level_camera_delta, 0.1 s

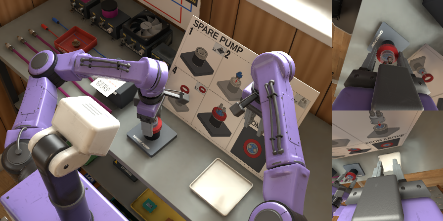R 242 884 631, 0 100 0, 72 0 -70, 30. L -25 1005 723, 0 100 0, 33 0 94, 59. Base. Camera 1076, 1 79 61, 100 -2 0

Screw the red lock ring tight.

R500500500500500500500 L500502500500502501521 B500500500
